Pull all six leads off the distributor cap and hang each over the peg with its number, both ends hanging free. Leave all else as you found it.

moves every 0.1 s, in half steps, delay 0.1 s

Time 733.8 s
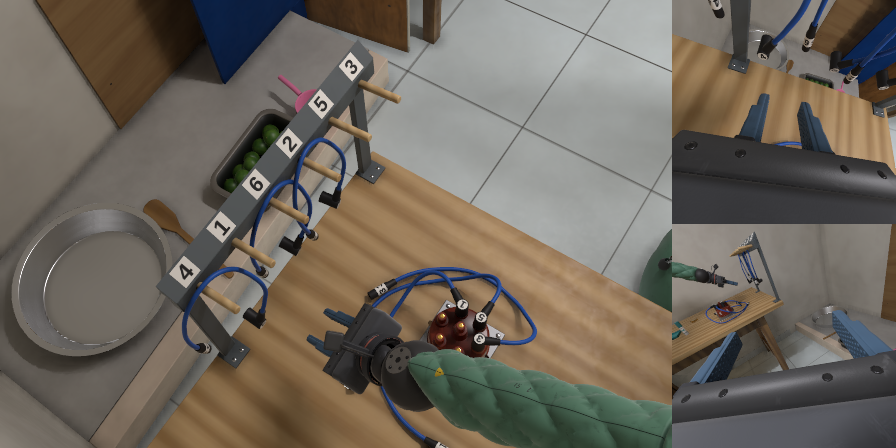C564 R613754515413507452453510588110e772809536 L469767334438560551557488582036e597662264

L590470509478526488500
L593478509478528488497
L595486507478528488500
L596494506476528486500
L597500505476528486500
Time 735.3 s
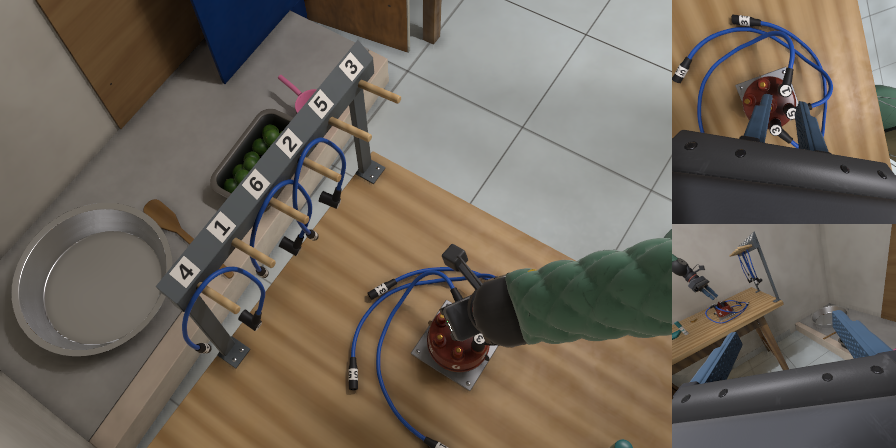C564 R613754515413507452453510587110e771810537 L523768340485593535592500539030e597611297

hold
L497520511
L494542520501498501500e454536507
L494548520e452540507
L494538514e460534504
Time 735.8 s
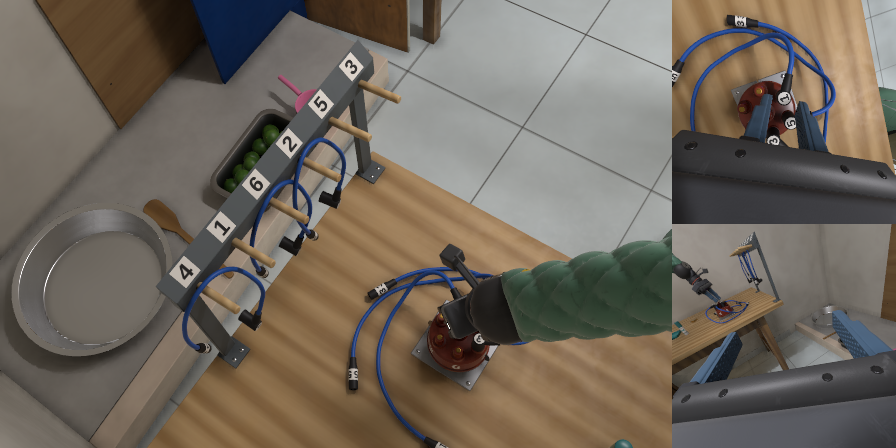C564 R613754516413507452453510588110e772810537 L522774343485592535592500540030e592614297

L498528513e467530503
L501518510
L503510506
L501506504
hold
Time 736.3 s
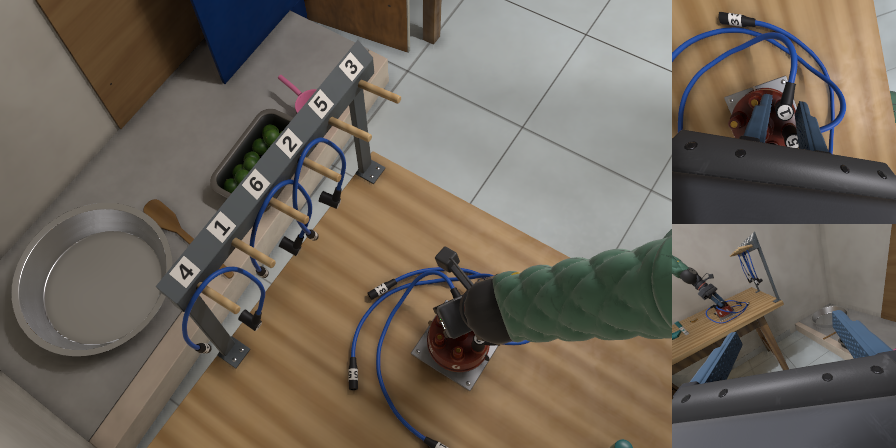C564 R613754515413507452453510587110e772809536 L521781345485592535592500540030e586620297

hold
L503496500500500500470
hold
hold
hold
